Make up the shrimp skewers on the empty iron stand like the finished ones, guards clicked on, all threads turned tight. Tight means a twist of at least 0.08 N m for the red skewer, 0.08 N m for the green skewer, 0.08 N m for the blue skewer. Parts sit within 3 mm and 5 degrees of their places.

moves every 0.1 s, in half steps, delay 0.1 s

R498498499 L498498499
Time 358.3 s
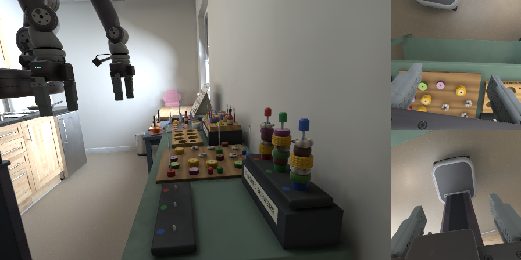C513 R406517395501600500493500400094e382395382 L430514457501600500508500600094e396396458

R498504499 L497504498
R498518499e502518501 L497518498e500518500
R496532500e498534499 L497532501e497534501
R496536500e495538497 L497534501e494538501
R498524499e497528498 L498524499e497526501
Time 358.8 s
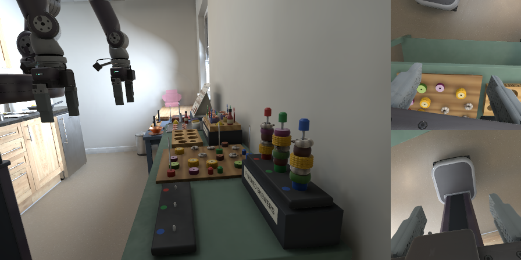C513 R405523395500600500493500400094e382401383 L430520457500600500508500600094e396402458

hold
hold
hold
hold
hold
B500501497
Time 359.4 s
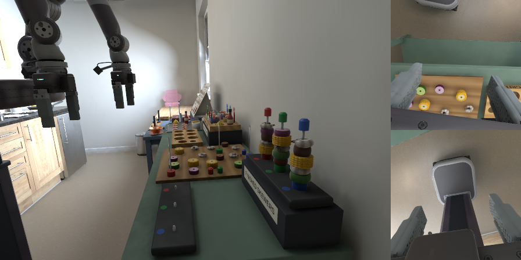C513 R406525395500600500493500400094e382403382 L430521457501600500508500600094e396403458

B502504489
B503508477
R499500502 B505512466
B506516456
B508519447
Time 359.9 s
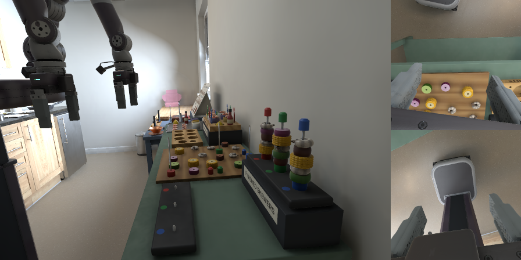C513 R406525392501600500483500401094e382403383 L436521453501600500518500598094e402403457

B509522439
B511524432
B512526426
B512527422
B513528419
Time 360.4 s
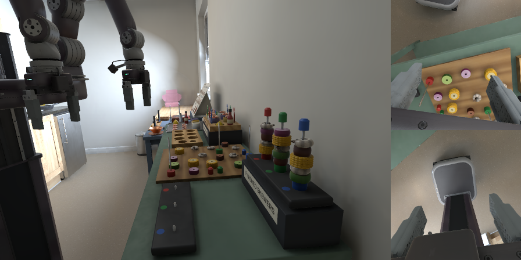C513 R406525388501600500462500408094e380403384 L448521440500600500539500592094e415403452

B513528418
B513529419
B513528420
B512527423
B511525427
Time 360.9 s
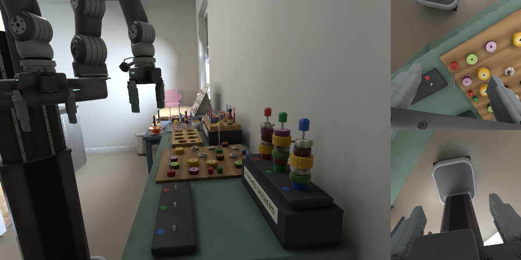C513 R405525383500600500437500423094e379403386 L461521420500600500564500577094e432403441

B510524433
B510521440
B508518449
B506514459
B504511469
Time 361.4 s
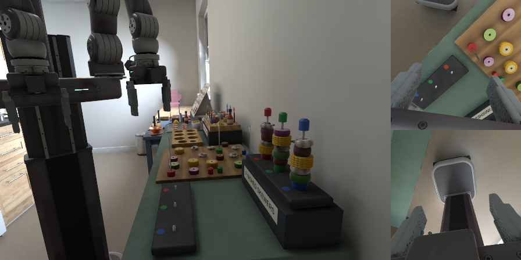C513 R403525378500600500420500440094e378403387 L466521401500600500580500560094e444403427

B503508479
B501504490
hold
hold
hold
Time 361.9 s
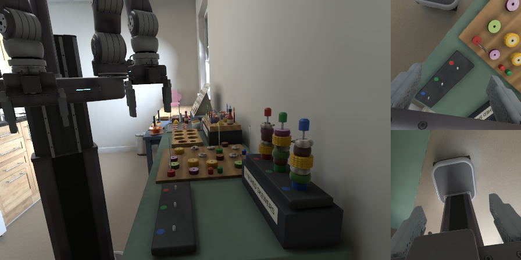C513 R402525378500600500418500443094e378403388 L466521398500600500583500557094e445403425

hold
hold
hold
R497498498500502500500 L512500510500494500460
R494498494500504500500 L529504518500488500460
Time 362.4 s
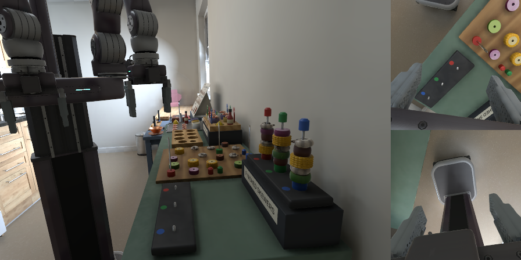C513 R402525377500600500418500443094e378403388 L466521398500600500582500557094e445403425

R492498490500506500500 L550508529500480500460
R493500488500506500500 L568510539500474500468
R491500487500506500500 L581512547500470500500
R492498486500506500500 L588514551501468498500
R491498485500508500500 L590514553501466498500
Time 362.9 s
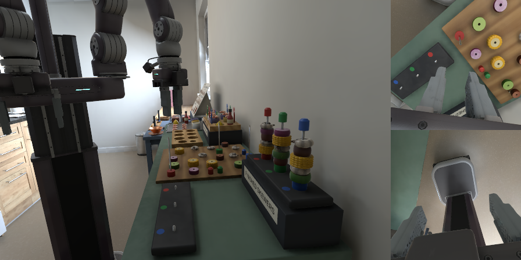C513 R401525374500600500415500448094e377403385 L486525409499600499566501575030e458407430

R488498485498508499500 L588514551501466498500
R486500484498508499500 L589514550501466498500
R486498484500508500500 L589514550502466497500
R487498483499510502500 L591514551502464497500
R487498483499510502500 L591514551501466498500
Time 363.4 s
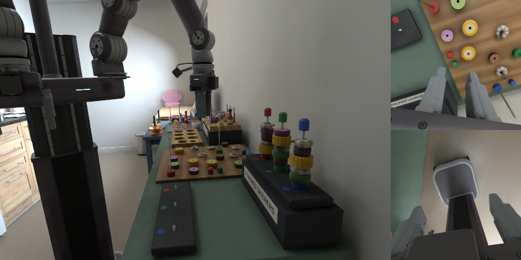C513 R398525370501600500411501454094e376403383 L507528420499600500543501590030e470413435

R486500484500508500500 L590514553501466498500
R486500484500508500500 L590512553502466497500
R486498484500508500500 L589514550502466497500
R487498487500508500500 L589514550499466497500
R489500488500508500500 L588512549499466497500
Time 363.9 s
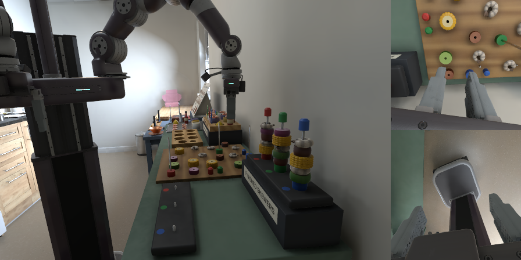C513 R396525365500600500408500461094e374403381 L531533433499600500513500599030e483425443

R489500488498506499500 L579510543501470498500
R489498491498506499500 L561508534501476498500
R488498492 L542506524502484497500
L519500512502492497500
L505496503
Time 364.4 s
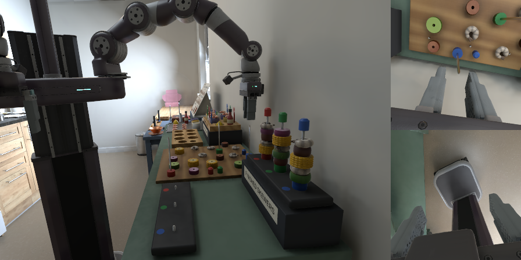C513 R394525363501600500406501465094e372403379 L548535442499600500492500600030e492437449

hold
hold
hold
hold
hold
R496498500500502500500 L494496501
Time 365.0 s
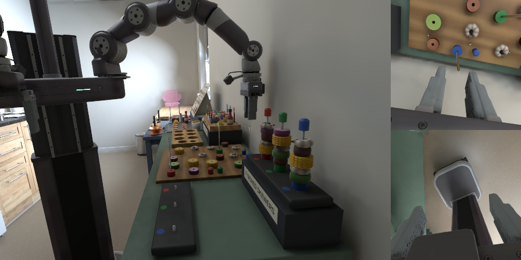C513 R394525363501600499406500465094e372403379 L548535442500600500491500600030e492438449

hold
R496498500500500500500
hold
hold
L501514503
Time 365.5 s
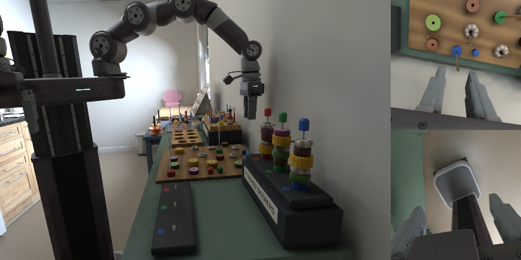C513 R393524363500600499406500466094e372402379 L548535442500600500491500600030e492438449

L501534506498498499500
L500562507
L500578504
L497578501
L496564500
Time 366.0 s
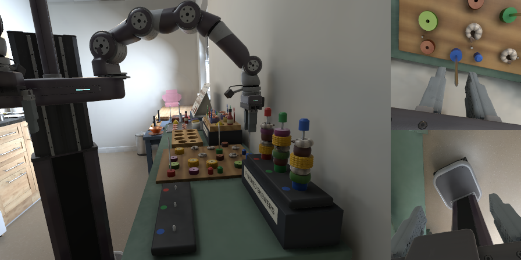C513 R393524363500600499406500466094e372402379 L549551443500600500490500600030e496450449

L496544500
L496524500
L497510501
L497502501
hold
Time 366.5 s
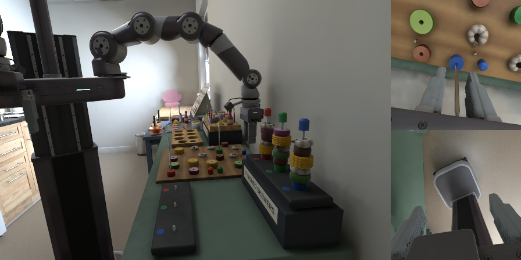C513 R393524363500600499406500466094e372402379 L549558443500600500491500600030e497455449

L497496501500500500470
hold
hold
hold
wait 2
L495482497500498500500
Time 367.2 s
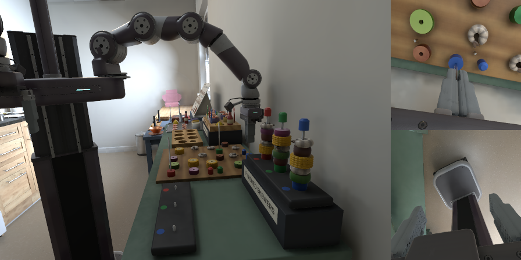C513 R393524363500600499406500466094e372402379 L549558443500600500491500600004e497455449

L490464489500494500500
L475452468502482501500
L459450445502468501500
L446458428500458500500
L438472418500454500500
